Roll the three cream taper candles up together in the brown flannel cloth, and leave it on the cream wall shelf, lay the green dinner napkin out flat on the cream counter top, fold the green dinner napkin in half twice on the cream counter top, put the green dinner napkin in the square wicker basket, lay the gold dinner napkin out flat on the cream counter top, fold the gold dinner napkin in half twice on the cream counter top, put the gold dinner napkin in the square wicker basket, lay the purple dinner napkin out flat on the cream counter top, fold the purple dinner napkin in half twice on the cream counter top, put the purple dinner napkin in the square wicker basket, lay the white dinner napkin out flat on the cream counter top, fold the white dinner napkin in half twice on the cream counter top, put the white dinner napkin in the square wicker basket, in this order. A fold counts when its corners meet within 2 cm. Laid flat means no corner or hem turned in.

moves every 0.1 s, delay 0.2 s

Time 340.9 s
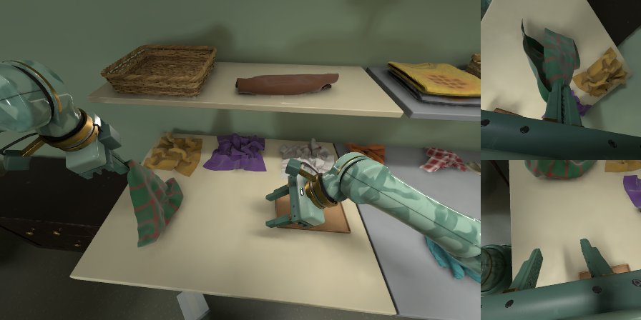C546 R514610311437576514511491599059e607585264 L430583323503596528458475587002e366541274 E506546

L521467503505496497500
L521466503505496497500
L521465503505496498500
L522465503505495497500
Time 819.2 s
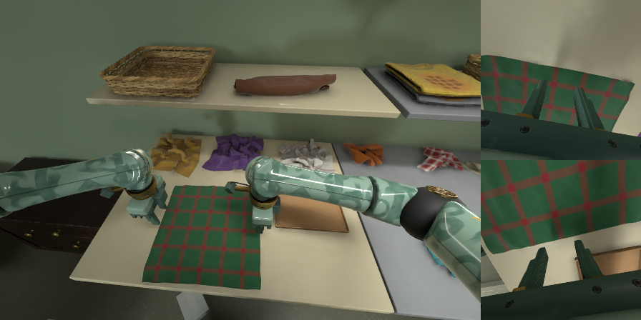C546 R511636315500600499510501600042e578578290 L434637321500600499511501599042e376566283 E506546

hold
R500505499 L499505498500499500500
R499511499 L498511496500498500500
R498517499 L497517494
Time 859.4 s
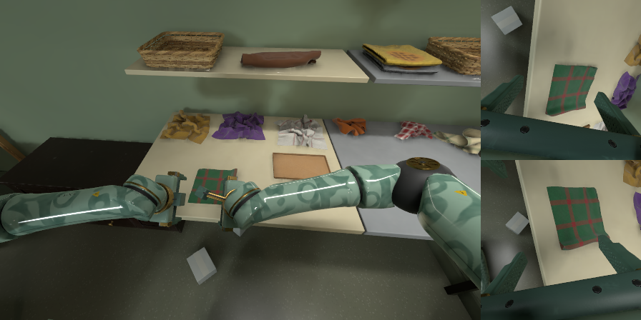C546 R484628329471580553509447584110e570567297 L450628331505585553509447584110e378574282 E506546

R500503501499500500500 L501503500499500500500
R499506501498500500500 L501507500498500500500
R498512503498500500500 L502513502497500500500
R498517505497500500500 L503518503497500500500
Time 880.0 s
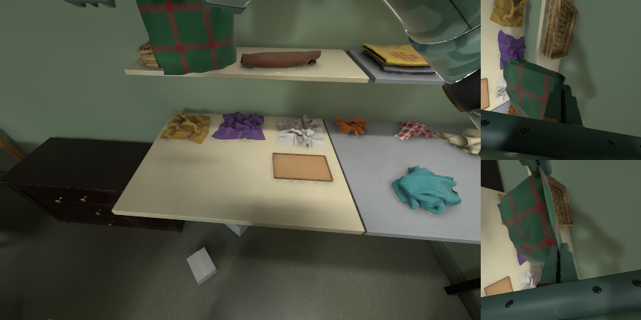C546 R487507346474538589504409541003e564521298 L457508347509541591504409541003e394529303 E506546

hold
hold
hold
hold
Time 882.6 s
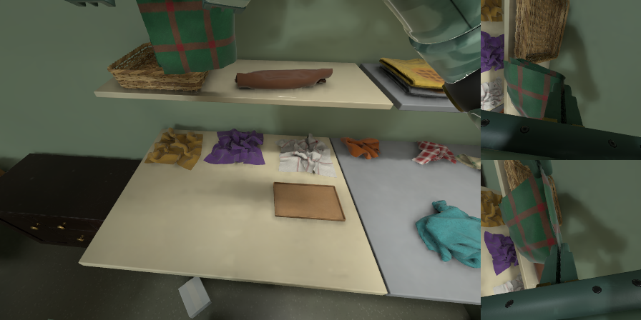C546 R487507346474538589504409541003e564521298 L457508347509541591504409541003e395528303 E506546

B511500500
B508500500
hold
B501500503
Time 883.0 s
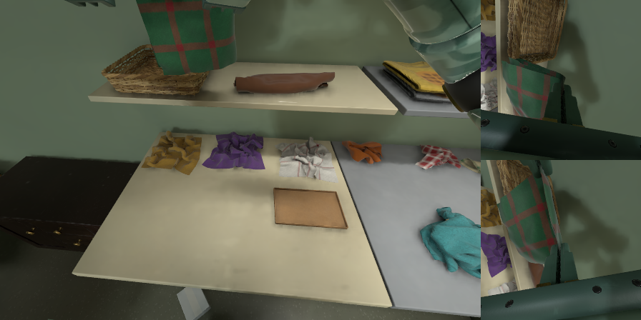C546 R487507346474538589504409541003e564521298 L457508347509541591504409541003e395528303 E506546

B500500514
B500500530
B500500546
B500500558
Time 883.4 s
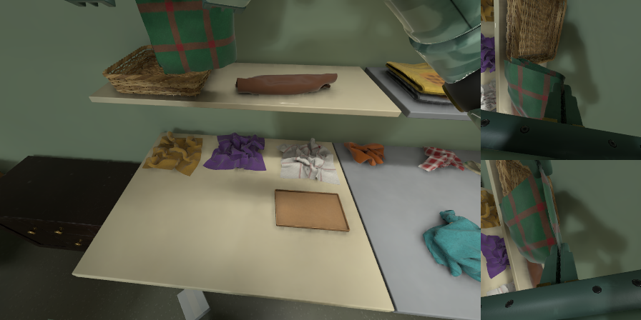C546 R487507346474538589504409540003e564521298 L457508347509541591504409541003e394528303 E506546

B500500564
B500500562
B500500556
B500500543
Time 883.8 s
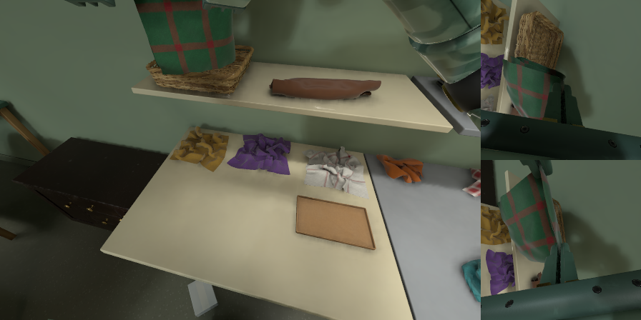C546 R487507346474538589504409541003e564521298 L457508347509541591504409541003e395528303 E506546

B500500527
hold
hold
hold
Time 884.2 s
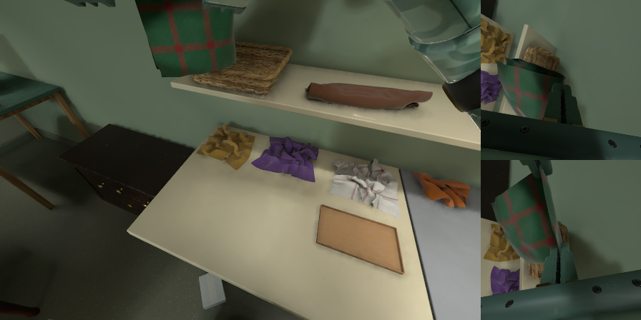C546 R487507346475538589504409541003e564521298 L457508347509541591504409540003e395528303 E506546

hold
hold
hold
hold
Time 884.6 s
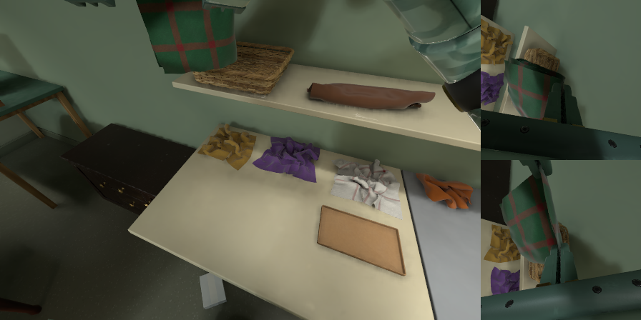C546 R487507346474538589504409541003e564521298 L457508347509541591504409541003e394528303 E506546

hold
R502499502501501500500 L502499503501501500500
R504498506502503500500 L504499507502503500500
R507498512502504499500 L507498514502504499500
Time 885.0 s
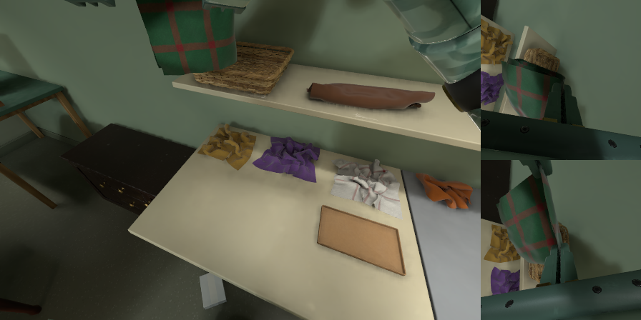C546 R487507346474538589504409541003e564521298 L457508347509541591504409541003e394528303 E506546

R508498516503504499500 L508498520503504499500
R511497520503504499500 L511498525503504499500
R513497523503505499500 L513497529504504500500
R514497526504505500500 L515496532504505500500
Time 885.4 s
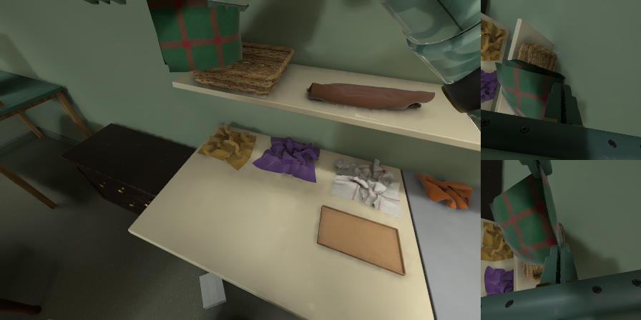C546 R489507351479536591505407537003e564522299 L460507353514538591505408538003e398534306 E506546

R514497527504505500500 L515496534504505499500
R515496528504505499500 L515497534505505499500e520516508
R514496527504505499500 L515497533505505499500
R513497526504505499500 L514497531504505499500
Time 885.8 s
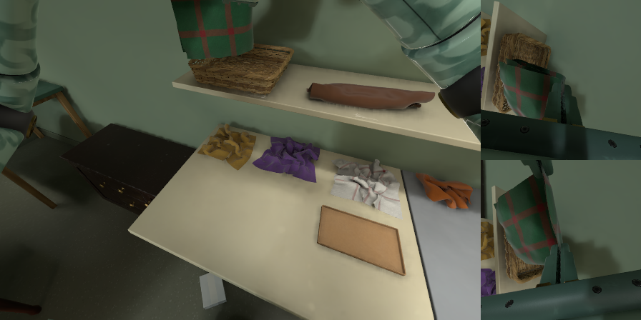C546 R495506362486531594507406533003e565523299 L466506366521534592507406533003e407541311 E506546

R512498524504505499500 L513497529504505499500
R511500522504504499500 L512499527505504499500
R510501521503503499500 L511501525504503499500
R510504522503503499500 L511503525504503499500
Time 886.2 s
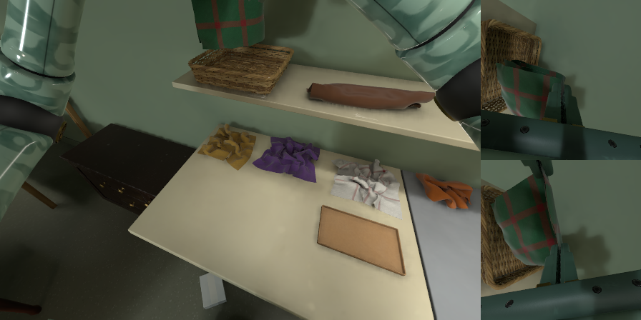C546 R501505374494527596508404527003e564524299 L472506380528529591508404528003e414545313 E506546

R510506522503503499500 L511505525504503498500
R509507522503503499500 L511508525503503498500
R509508522503503500500 L511509524503503499500
R509510521504502499500 L511509524504503499500
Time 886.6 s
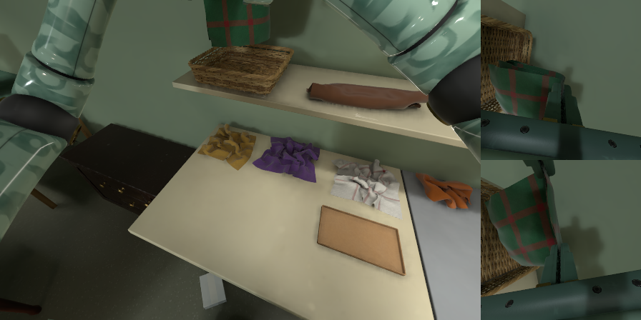C546 R506507384499523597507403523003e563526300 L477507392533524591508403523003e418546314 E506546

R509510520503502499500 L510509523504503499500
R509510519503503499500 L510509521503503499500
R508509518 L509509520502502499500
R508510519502501499500 L509510519502501499500
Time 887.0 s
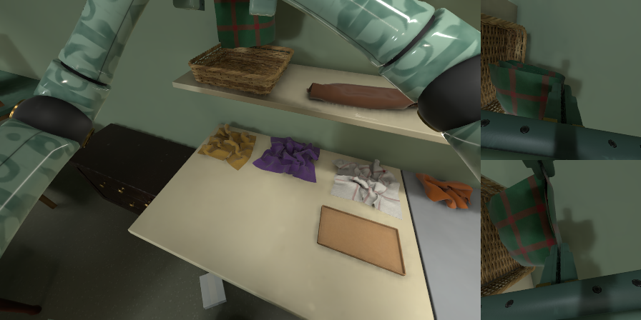C546 R510511393504519598507402518003e562529300 L482512403537520591508402518003e423548315 E506546

R508511519502500499500 L509510519503501499500
R508512519503500500500 L509511519
R508512519503500500500 L509512519502500499500
R508511517502500499500 L509511517502500499500
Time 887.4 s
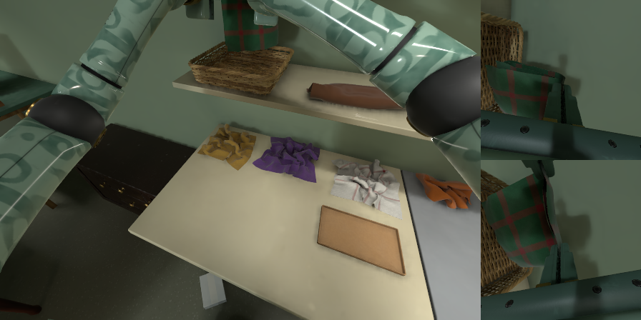C546 R514515402506516599506401515003e560531301 L486516412539517590507401515003e428548315 E506546

R507510514 L507509515502500499500
R505507511502500499500 L505506510502500499500
R503505507 L503504506502499499500
hold
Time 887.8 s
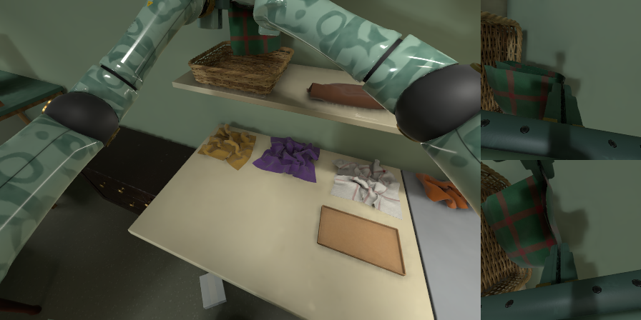C546 R518521410506513599505401513003e558533301 L489522420540514591506401513003e434547316 E506546

L500500500
R500499499
hold
hold
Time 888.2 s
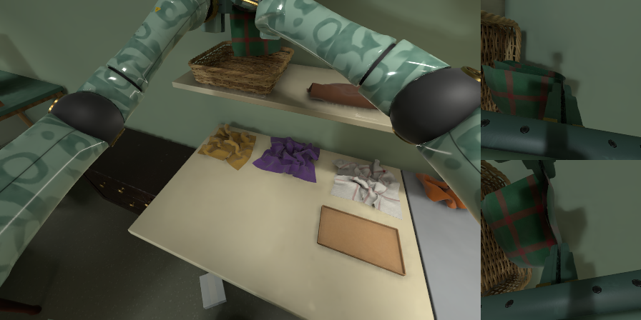C546 R518522412506512599505401511003e557534301 L490523422539512591505401511003e435547316 E506546

hold
hold
R499498499 L499498499
hold
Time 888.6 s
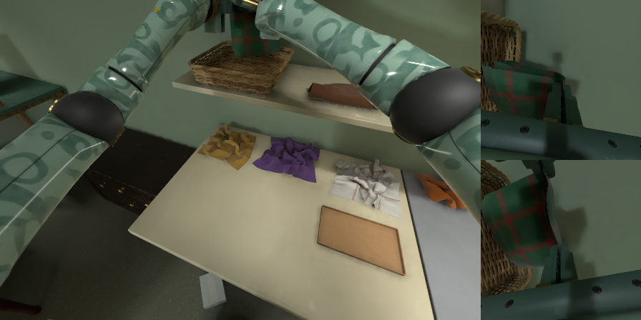C546 R519522412506512599505401511003e557534301 L490523422539512591505401511003e435547316 E506546

hold
hold
hold
hold
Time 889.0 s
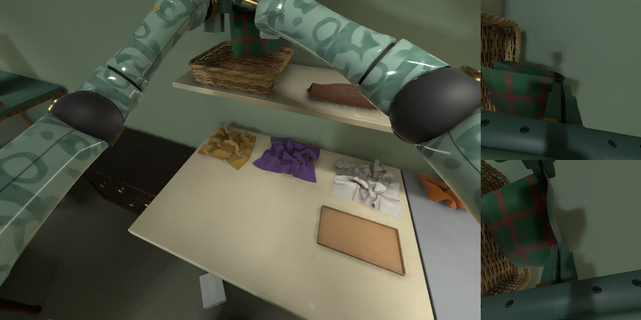C546 R518522412506512599505401511003e557534301 L490523422539512591505401511003e435547316 E506546

hold
hold
R501500500501501500500 L501500501501502499500
R501501502501502500500 L502501503
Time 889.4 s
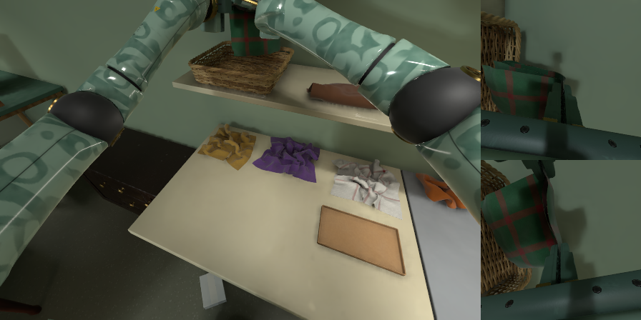C546 R518522412506512599505401511003e557534301 L490523422539512591505401511003e435547316 E506546

R501503504502503499500 L503503506501503499500
R502504505502503499500 L504504508502504499500
R503506505502503499500 L505505509502504500500
R503506505502504499500 L505505509502503499500
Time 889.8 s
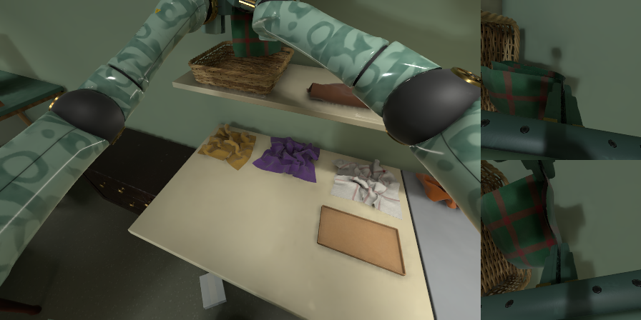C546 R519523414509510599504401509003e555534301 L491524424543511590504401510003e436546316 E506546

R502506504502503499500 L503506507502502499500
R500507502502502499500 L502507504502502499500
R501508501 L500508502
R501509500 L500509500
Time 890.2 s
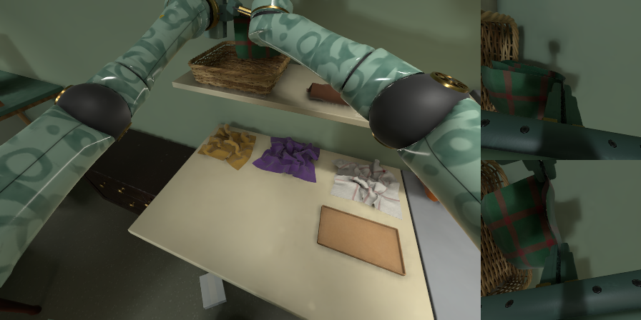C546 R520526416514507599503400507003e550535301 L493527428547507588503400507003e440544316 E506546

R500509499 L500508499
R500507498 L500507499499500501500
R499505497496500502500 L498505497496500502500
R498504494492500504500 L498503494493500504500
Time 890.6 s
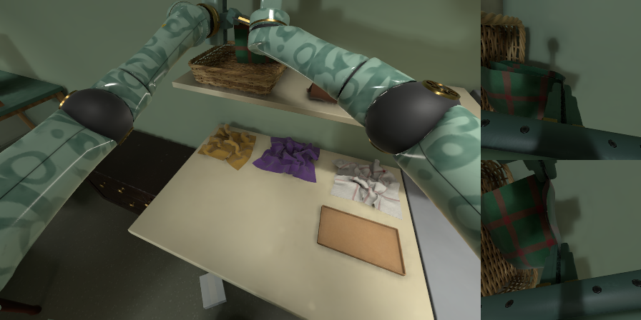C546 R520530416515506599503400506003e550538302 L493531428547507588503400506003e440546315 E506546

R496502490490500505500e504492499 L496502489491500505500
R496502487489499506500 L495503486489499506500
R495503487488499506500 L494503486488499506500
R495504487487499506500 L495503486488499506500
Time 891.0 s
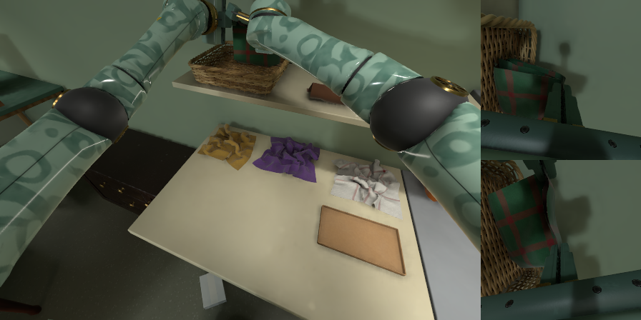C546 R519532413514518597509402517003e551537302 L491533425546520586509402517003e438545316 E506546

R495504487488499506500 L495505486488499506500
R495505488489498505500 L494505486488499506500
R496507488489498505500 L495506487489499506500
R496507489489499505500 L495507487489498505500
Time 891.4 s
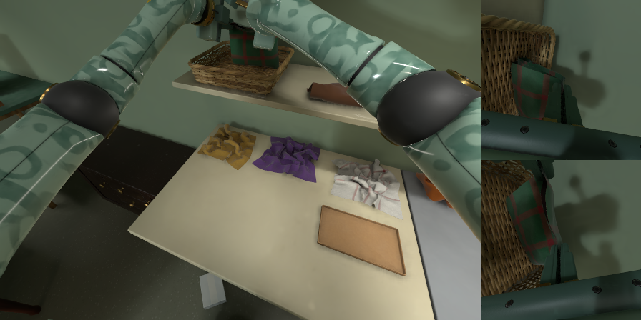C546 R516534408509537593518408535003e553535301 L489535419542539582518408534003e435543316 E506546

R497506491490499504500 L496506489490498504500
R497504493492499504500 L497504493492499504500
L499503496
L500500498498500501500
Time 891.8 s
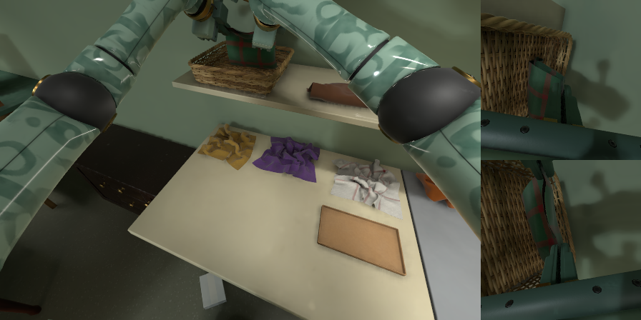C546 R515537404504550586523416548003e553534301 L487537415537553576523415548003e435540316 E506546

hold
L500499499
hold
R500500499
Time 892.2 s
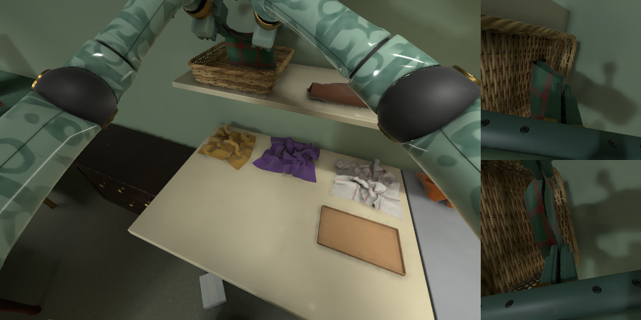C546 R515537403503552585524417550003e552533301 L487538414536556575524417551003e437538316 E506546

hold
hold
hold
R499499497498500501500 L499499497499500501500
R498499494497499501500 L498499494497500501500
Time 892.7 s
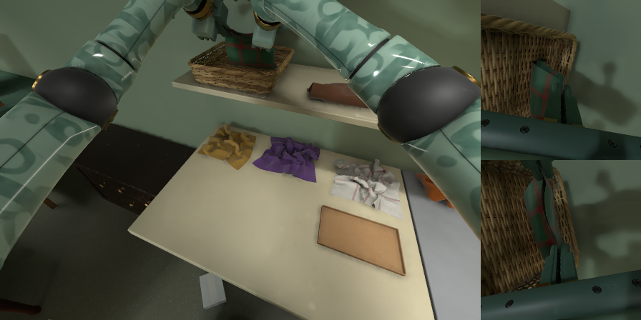C546 R515537403503552585524417550003e552534301 L487538414536556575524417551003e437538316 E506546

R497498491496499502500 L497498491496499502500
R497499489495500502500 L496499489496499502500
R496499489494500502500 L495499488495499502500
R495498489495499502500 L494499488495499502500
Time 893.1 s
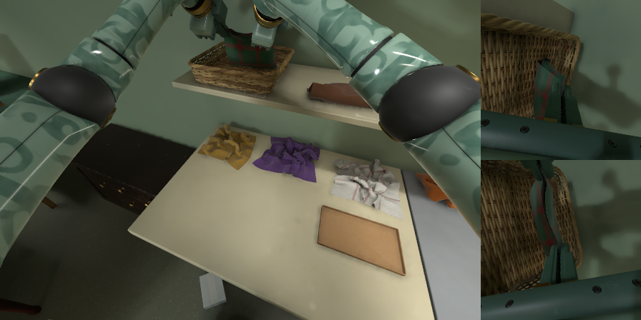C546 R514537401501556583526420554003e553533301 L486538412534560572526420554003e436538316 E506546

R496499491496499502500 L496498490495500502500
R498500493496499502500 L498500493496500502500
L500500496
L500500498499500501500
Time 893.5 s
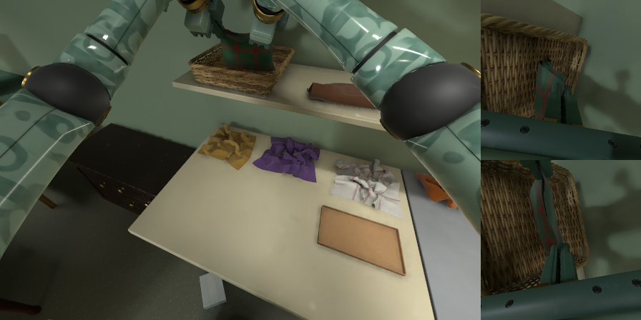C546 R512537397498562579527425560003e553533301 L484537407532566568527425560003e435537316 E506546

R499499499
hold
hold
hold
R501499502502501499500 L501499502502500499500
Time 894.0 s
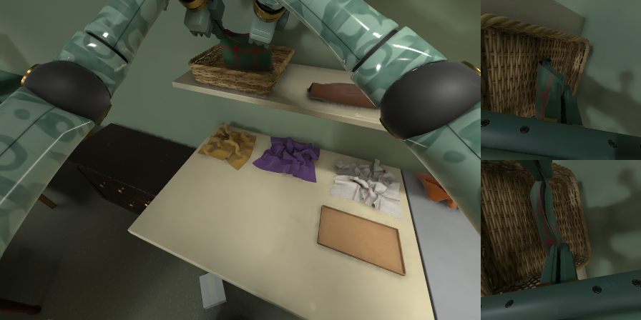C546 R511537397498563578528426561003e552532301 L483538407531567567528426561003e435536315 E506546

R503499505504501498500 L502498505504500498500
R504499509505500498500 L504498510505500497500
R506498512506500497500 L506498513506501497500
R507498515507500497500 L507498515507501497500
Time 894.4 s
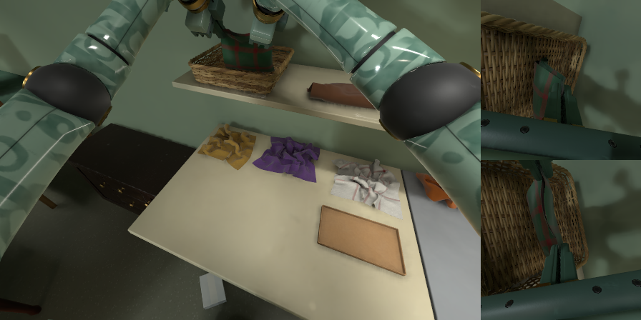C546 R512537398499560580527423558003e552532301 L484537409532564570527423558003e435537316 E506546

R507498516508501497500 L507498516508500497500
R506498515507501497500 L507498515508500497500
R505498513507500497500 L506498514507500497500
R504497510506500498500 L504498511506501497500
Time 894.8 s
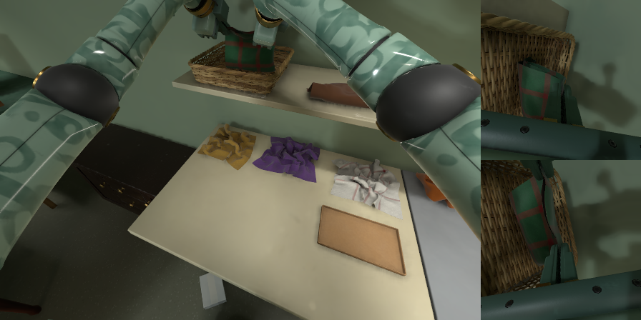C546 R515536405503551586523416550003e551533301 L487537415535555576523417550003e438537315 E506546

R503498506505500498500 L503498506505501498500
R501498502 L501499503503500499500
hold
hold
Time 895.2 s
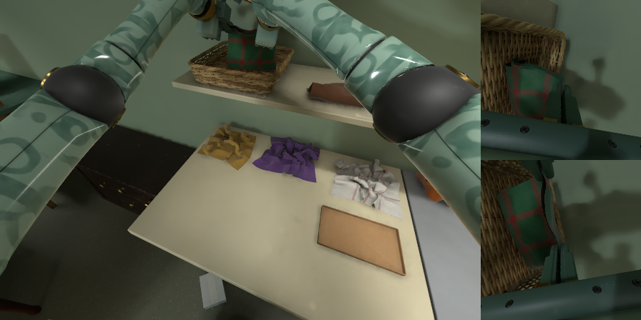C546 R517536409505545589520412543003e550533301 L489536420538548579521412543003e440537315 E506546

hold
L500499499
R500499499501501500500 L500499499501500499500
R500496500503501499500 L501495500503500499500
R501493501504500498500 L501492501505500498500
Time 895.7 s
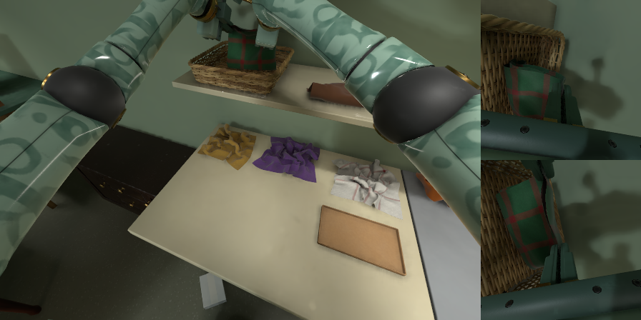C546 R517536409505544590520412543003e550533301 L489536420538547580521412542003e440538315 E506546

R502488502506501497500 L502487502506501497500
R502485503508501497500 L502486503507501496500
R501485503508501496500 L502485503508501496500
R502488503508501496500 L502488504508501496500
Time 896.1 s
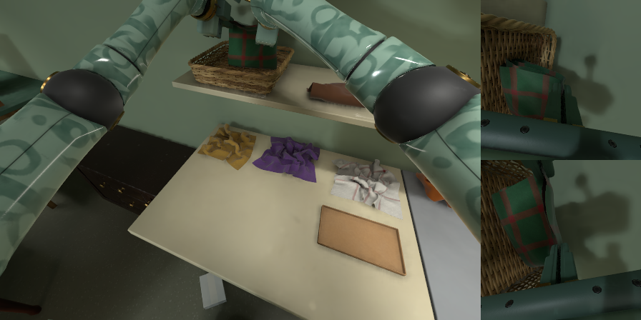C546 R517532410507538592518408536003e551533301 L489533421540540582518408536003e439539316 E506546

R502492504508501496500 L502492505508501496500
R502495505508501497500 L503495506508501496500
R502496506508501497500 L503495507508501496500
R503495506508501496500 L503495508508501496500
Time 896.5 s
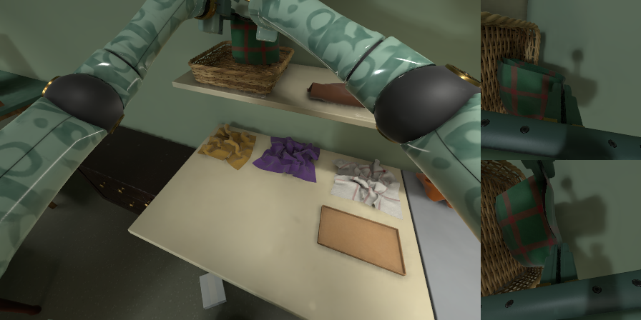C546 R518528412511526596512404525003e551533301 L491529423544528586512404525003e438540316 E506546

R503495506508501496500 L504495507508501496500
R502496505507501497500 L504496506507501497500
R501497504506501497500 L502497505506501497500
R501497502505501497500 L500497503505501497500
